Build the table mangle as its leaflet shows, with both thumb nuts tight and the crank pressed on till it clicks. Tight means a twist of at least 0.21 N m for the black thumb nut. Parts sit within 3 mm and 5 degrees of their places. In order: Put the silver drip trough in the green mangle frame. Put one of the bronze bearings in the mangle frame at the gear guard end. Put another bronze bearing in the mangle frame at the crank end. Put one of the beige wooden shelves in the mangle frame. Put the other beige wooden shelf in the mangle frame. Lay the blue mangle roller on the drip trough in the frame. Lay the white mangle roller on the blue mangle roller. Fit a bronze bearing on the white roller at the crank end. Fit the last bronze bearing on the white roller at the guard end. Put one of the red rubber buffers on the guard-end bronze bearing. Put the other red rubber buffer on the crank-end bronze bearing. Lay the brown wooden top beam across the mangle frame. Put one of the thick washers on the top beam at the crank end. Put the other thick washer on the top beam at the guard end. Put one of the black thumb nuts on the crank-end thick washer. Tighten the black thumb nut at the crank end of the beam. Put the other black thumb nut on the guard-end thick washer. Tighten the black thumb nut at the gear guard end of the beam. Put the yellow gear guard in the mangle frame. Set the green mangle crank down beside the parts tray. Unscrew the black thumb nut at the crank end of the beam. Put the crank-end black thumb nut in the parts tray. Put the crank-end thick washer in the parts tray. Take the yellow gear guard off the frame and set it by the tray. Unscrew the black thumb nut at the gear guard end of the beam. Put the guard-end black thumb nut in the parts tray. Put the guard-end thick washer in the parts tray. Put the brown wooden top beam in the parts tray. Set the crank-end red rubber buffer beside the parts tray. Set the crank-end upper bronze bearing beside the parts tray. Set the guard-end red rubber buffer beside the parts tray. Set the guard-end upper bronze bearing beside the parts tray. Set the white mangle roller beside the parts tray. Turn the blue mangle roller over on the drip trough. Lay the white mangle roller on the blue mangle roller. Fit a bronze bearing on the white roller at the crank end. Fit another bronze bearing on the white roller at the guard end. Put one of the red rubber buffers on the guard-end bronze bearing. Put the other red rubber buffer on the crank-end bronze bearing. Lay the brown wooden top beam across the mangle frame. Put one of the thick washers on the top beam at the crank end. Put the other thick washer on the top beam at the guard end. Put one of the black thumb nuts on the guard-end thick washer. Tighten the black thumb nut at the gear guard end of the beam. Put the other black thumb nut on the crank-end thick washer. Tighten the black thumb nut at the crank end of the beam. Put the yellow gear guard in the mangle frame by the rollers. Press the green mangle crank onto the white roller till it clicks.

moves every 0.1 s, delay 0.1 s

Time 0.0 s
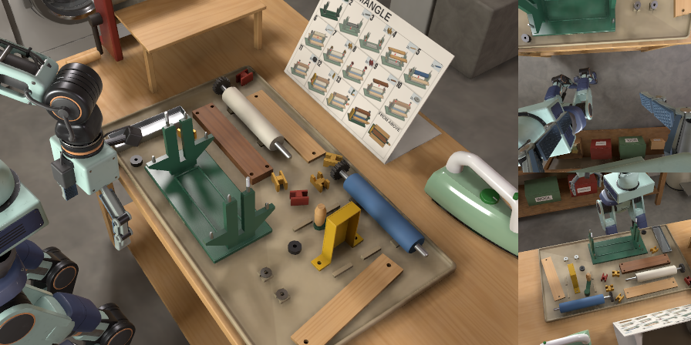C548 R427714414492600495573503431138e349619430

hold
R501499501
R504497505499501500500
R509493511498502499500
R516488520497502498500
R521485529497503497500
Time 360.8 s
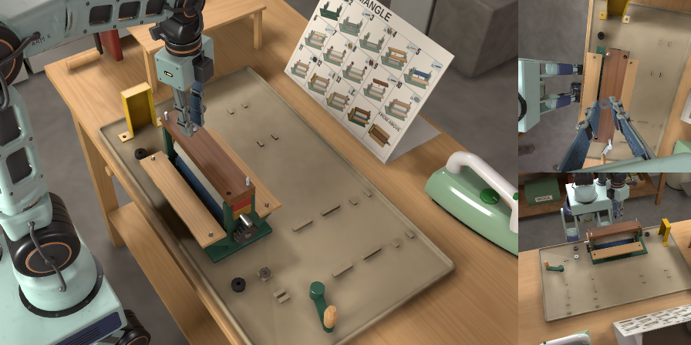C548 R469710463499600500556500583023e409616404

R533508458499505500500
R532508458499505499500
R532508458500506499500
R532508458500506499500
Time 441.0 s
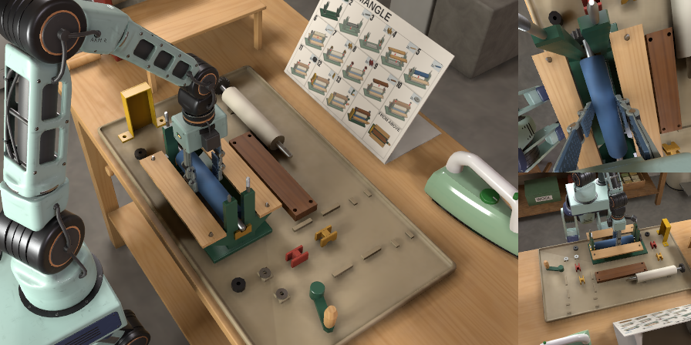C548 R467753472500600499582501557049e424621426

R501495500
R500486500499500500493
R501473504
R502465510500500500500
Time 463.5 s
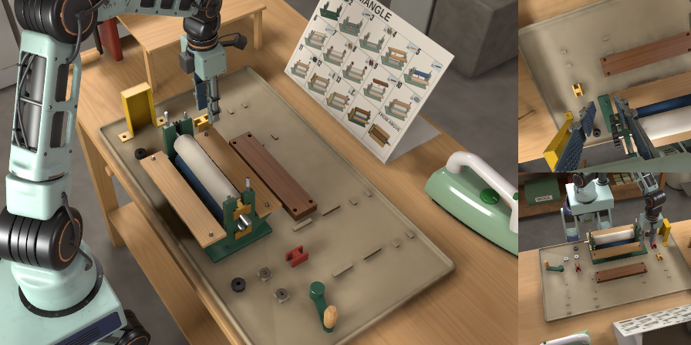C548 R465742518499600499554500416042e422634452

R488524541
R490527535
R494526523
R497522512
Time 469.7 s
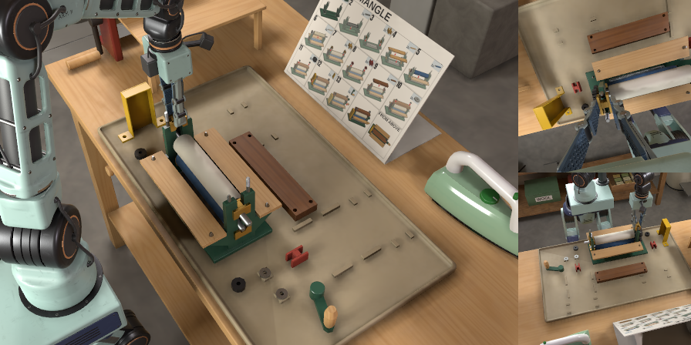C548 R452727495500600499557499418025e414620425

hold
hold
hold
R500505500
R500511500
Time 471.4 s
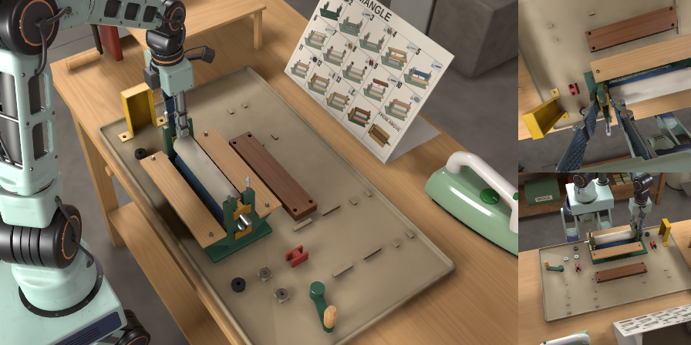C548 R452733495500600499557499418032e414620428

R499470503
R497463508500500500510
R492470522
R488487535
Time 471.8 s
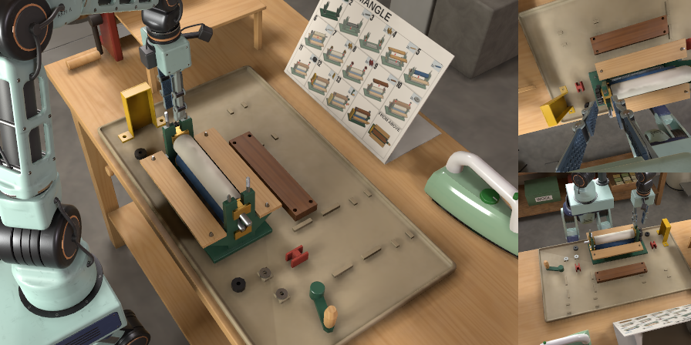C548 R449719501500600500557500418042e414620425

R486507542e497512535
R487523540e496515538
R489535533
R492542526
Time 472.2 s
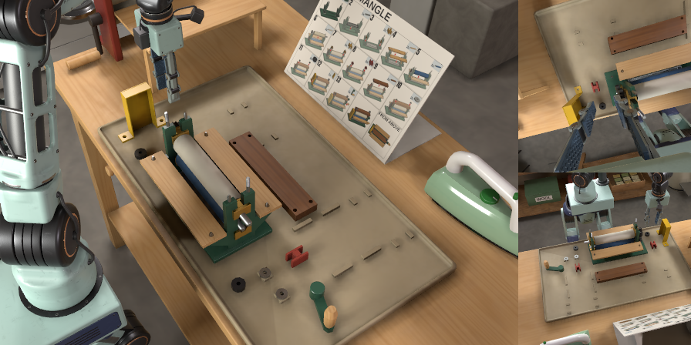C548 R444730517500600498557499418042e413626441

R495546517
R497547509
R499545504
R500539501
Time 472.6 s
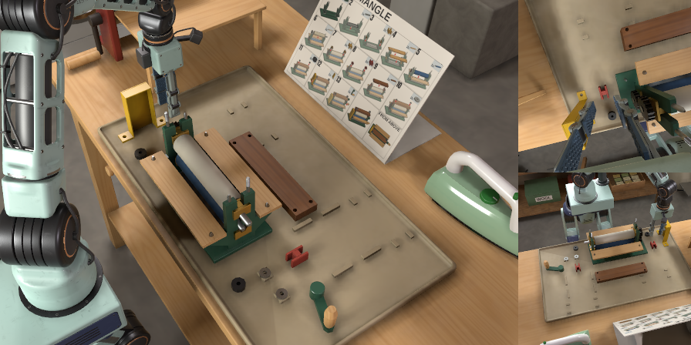C548 R443748521500600498557499418042e414632452

R500529500501500501500
R500521500
R500513500
R499508499
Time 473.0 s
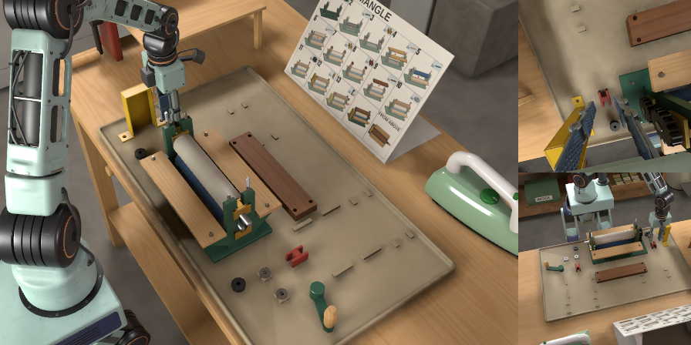C548 R443758521499600499557500417042e415636456

R500504499
R500502500
hold
hold
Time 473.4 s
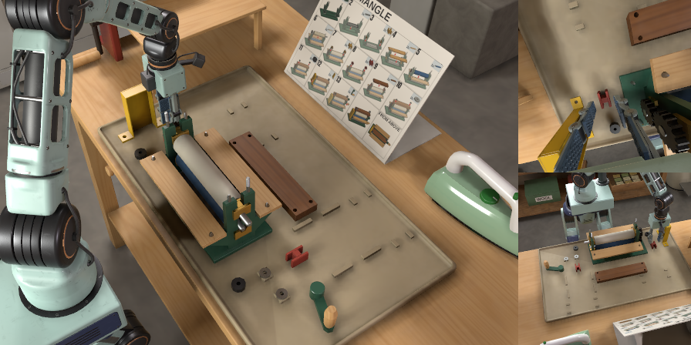C548 R443759520499600499557500418042e415636456

R500500500
hold
R500501500
R500508500
R500515500500500499500
R500519500
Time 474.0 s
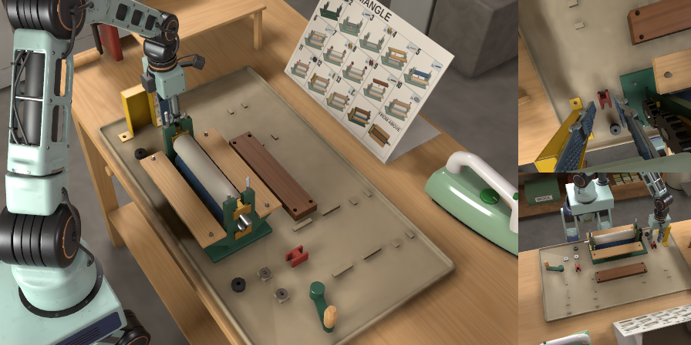C548 R443763520500600499557500418042e415637458

R500518500
R500513500
R500507500
R500503500
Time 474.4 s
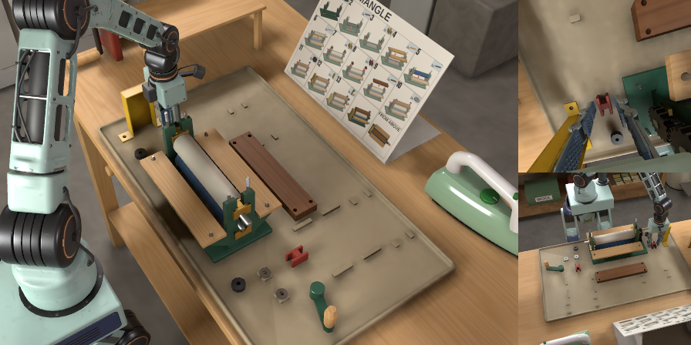C548 R443768520500600499557500417042e416640461

R500502500
hold
hold
R500500499500500500460
R500500499500500500460
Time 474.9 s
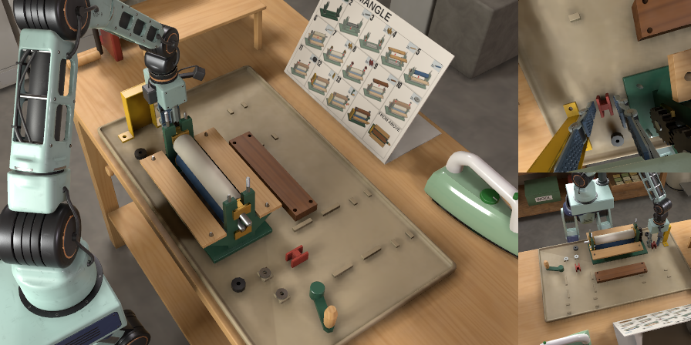C548 R443768520500600499556500417042e416640461

R500500500500500500460
R500500500500500500463
hold
hold
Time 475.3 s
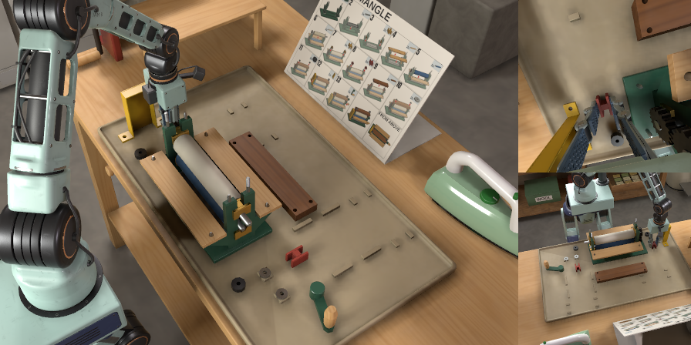C548 R443768520500600499556500417025e416640461

R500499500
R500493500
R500485500
R500474500
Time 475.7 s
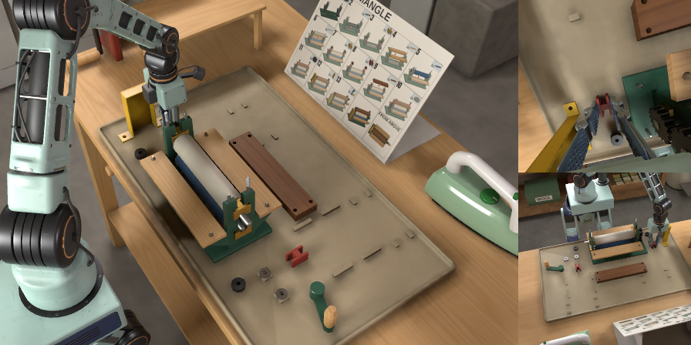C548 R443765520500600499557500418025e416638459

R500464500
R501454498e493484480
R502449495
R503447491
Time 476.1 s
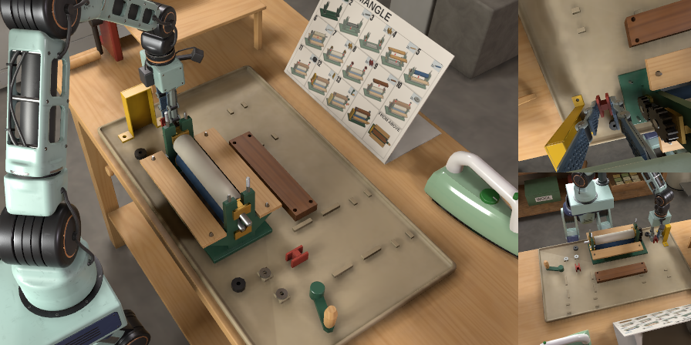C548 R443747519500600500557500418025e413631450

R505447486
R507448481
R508450478
R509452476
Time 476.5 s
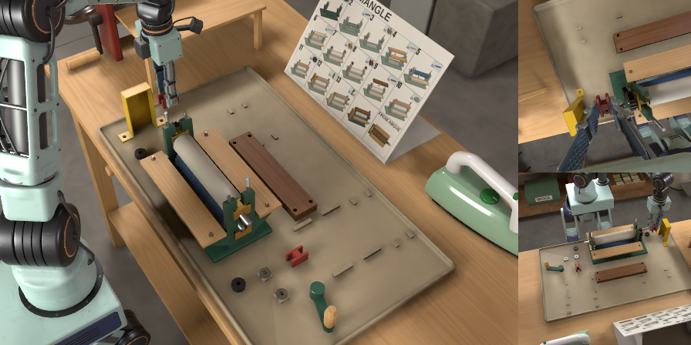C548 R446724512500600500557500418025e413623436

R509452475
R509452473
R509458473
R509484475
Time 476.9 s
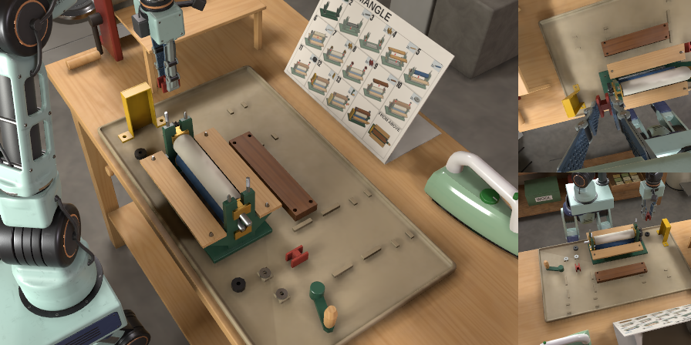C548 R450704501500600500557500418025e413619422

R508512478
R505534488
R502543496
R500539500
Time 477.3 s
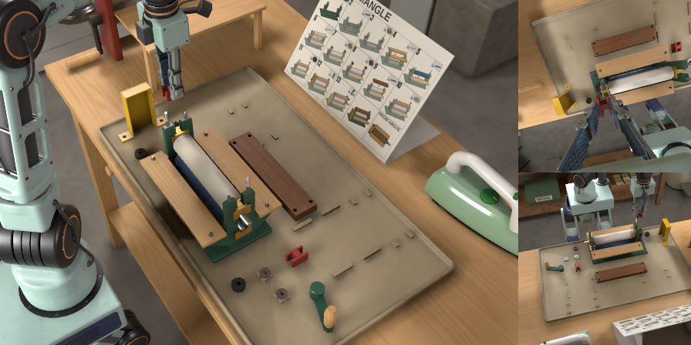C548 R452712495499600499557500418025e413618421

R500529500
R500517500
R500510500
R500506500
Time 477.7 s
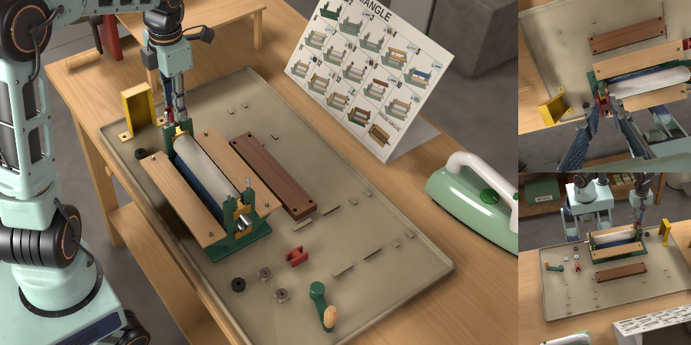C548 R452724494500600499557500418025e414619424

hold
hold
R500500500
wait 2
R499501500
R499503501
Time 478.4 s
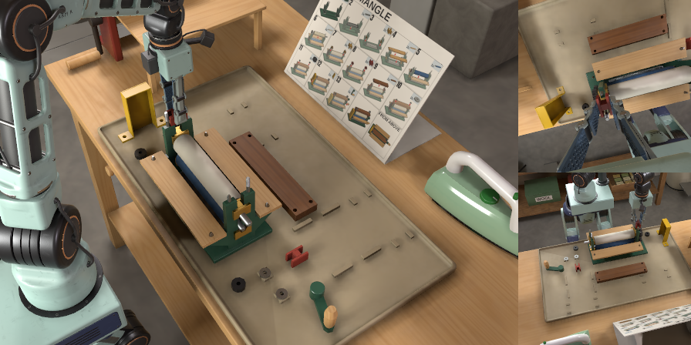C548 R452725495500600499557500418025e414619424

R499504501
R500505500
R500505500
R500505500
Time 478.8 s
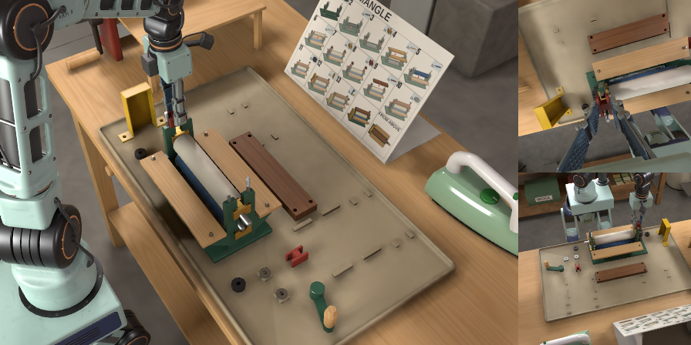C548 R452727495500600499557500418025e414620425

R500505500
R500506500
R500505500
R500504500
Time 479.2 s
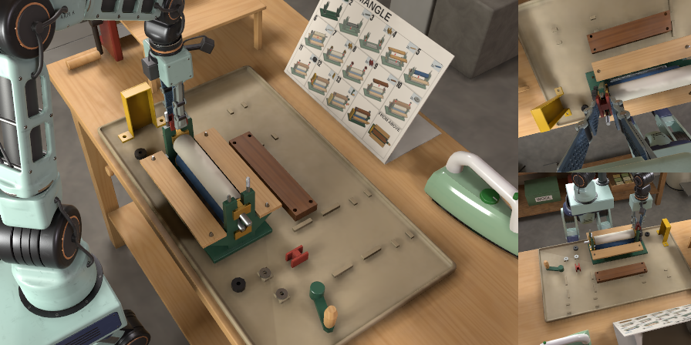C548 R452729495500600499557500418025e414620426

hold
R500501500
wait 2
R500504500
R500508500
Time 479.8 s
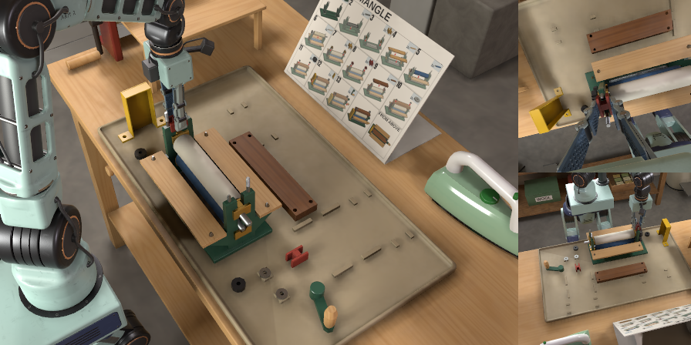C548 R452731495500600499557500418025e414620426

R500508500
R500506500
R500504500
R500502500500500500515
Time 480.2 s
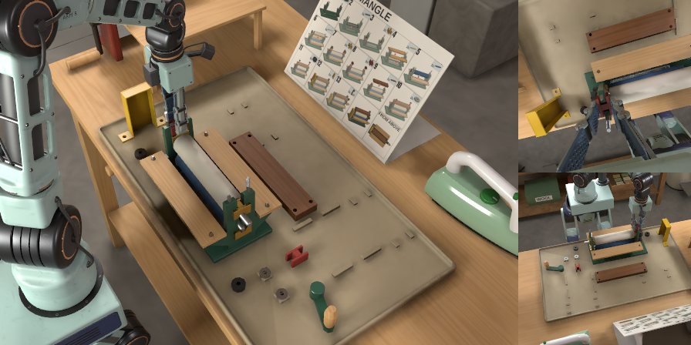C548 R452733495500600499557500418025e415621428

R500501500500500500513
hold
hold
R500498500
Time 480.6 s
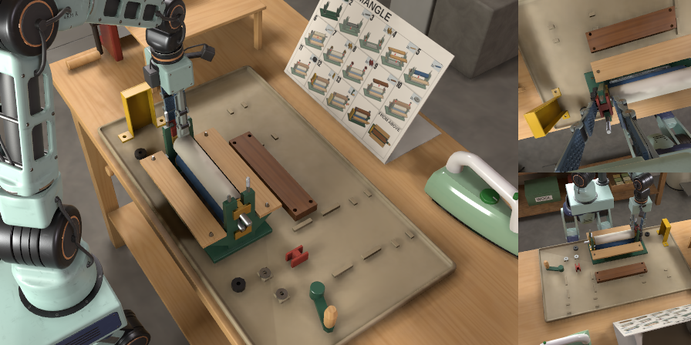C548 R452734495500600499557500418038e415621428

R500490500
R501479500
R503466497
R507457493500500500504
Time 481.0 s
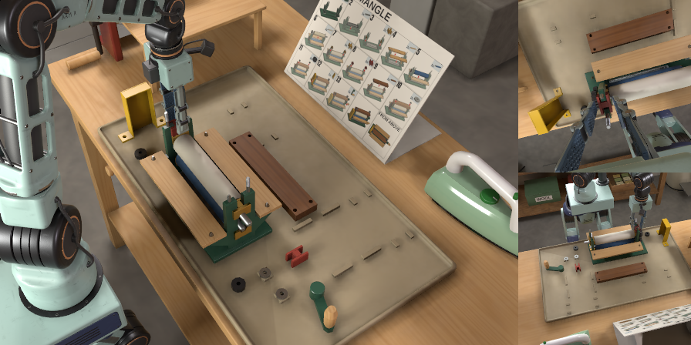C548 R452725494500600500557500418038e414619424

R518460483
R528472473
R536486467
R539498464
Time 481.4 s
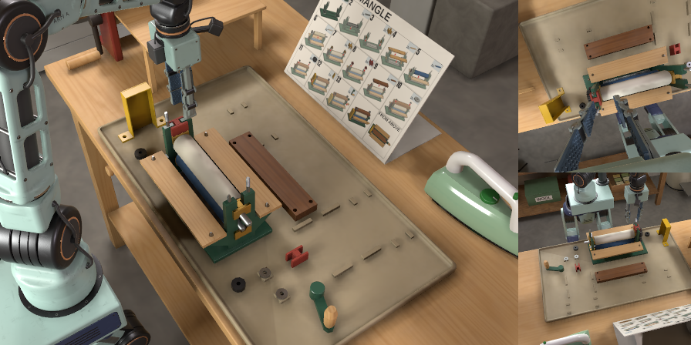C548 R463712484500600500557500418042e415617415

R540505464
R539506464
R539506463499500500500
R540506463
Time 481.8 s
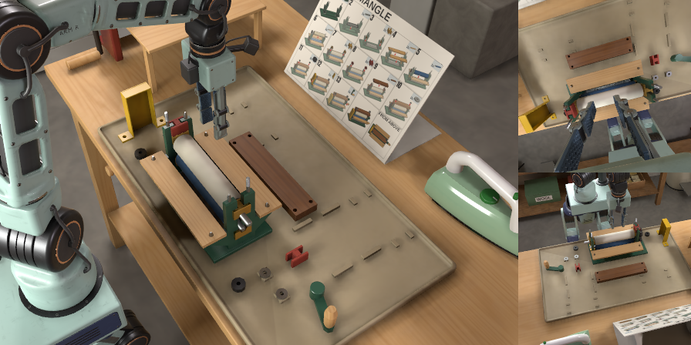C548 R478714470499600500557501418042e417617414

R540506464
R539506463e510503510
R539506463
R539506464
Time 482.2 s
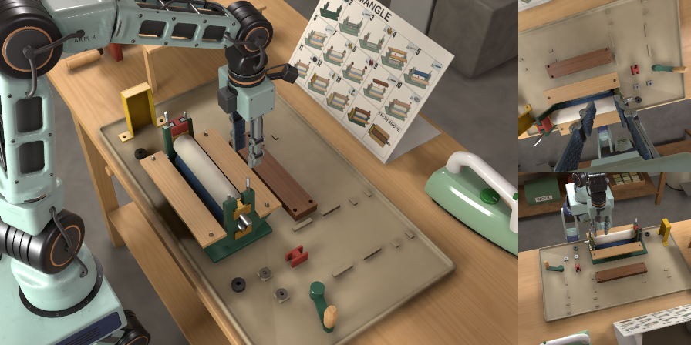C548 R497717452498600500557501418042e422619418

R539509464
R537514466
R532526470
R525537477
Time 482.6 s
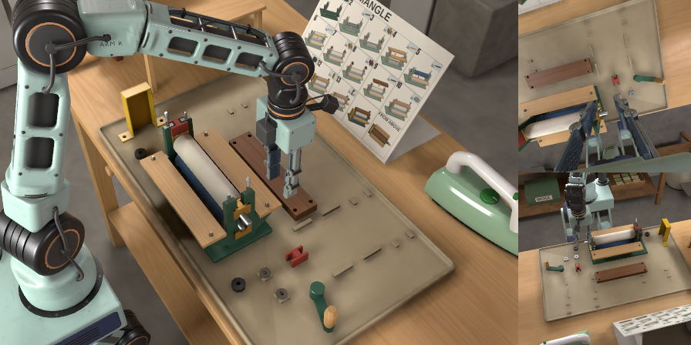C548 R513724438498600500557501418042e433623423

R515546486
R506550495
R501550499
R500547501
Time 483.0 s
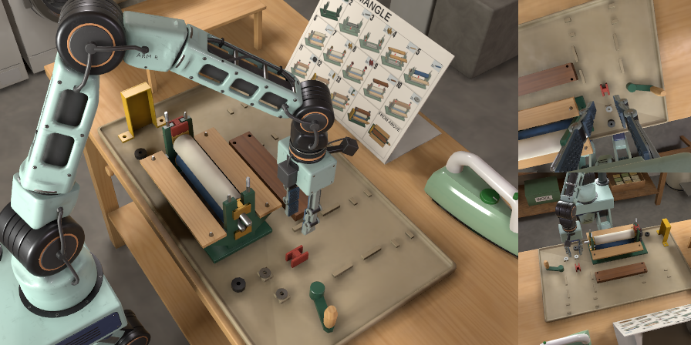C548 R517745434498600500557501418042e444629429

R500536501e514512513
R499526501
R499516500
R500509500
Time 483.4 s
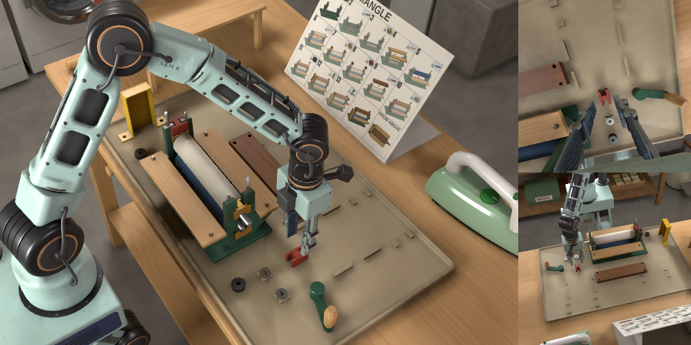C548 R517757434498600500557501418042e449633433

R500505500
R500503500
R500501500
hold
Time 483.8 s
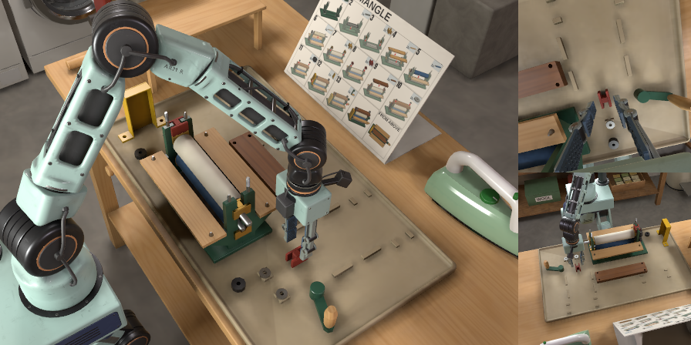C548 R517759434499600500557500418042e449633433

hold
R500508500
R500516500
R500520500
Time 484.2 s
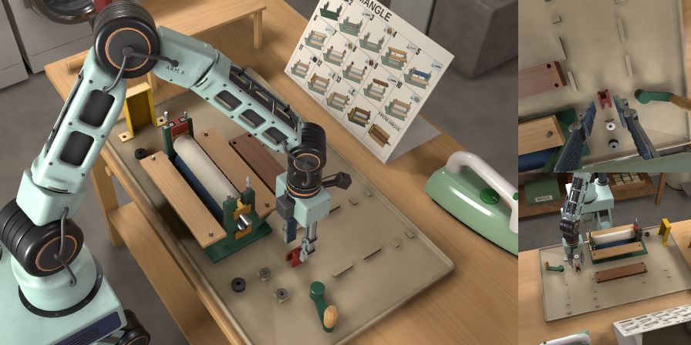C548 R517763434499600500557501418042e451635434

R500518500
R500512499
R499507500
R499504500
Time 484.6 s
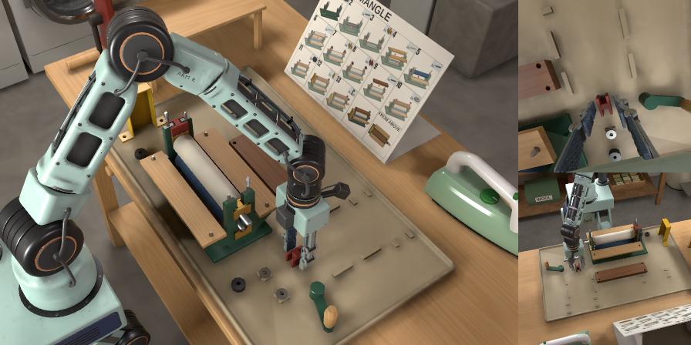C548 R517768434499600500557501418042e454637435

R500502500
hold
R500500500500500500460
R500500500500500500460
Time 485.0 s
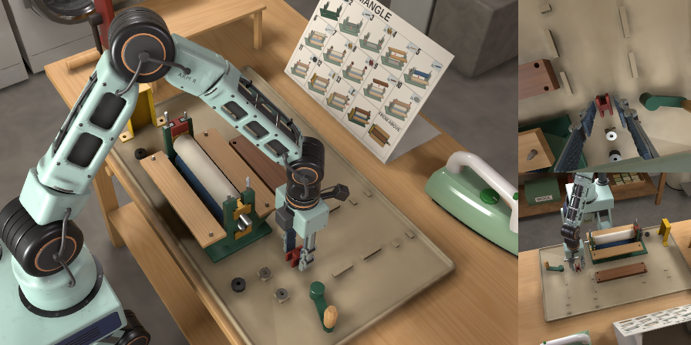C548 R517768434499600500557501418041e454637435

R500500500500500500460
hold
hold
hold
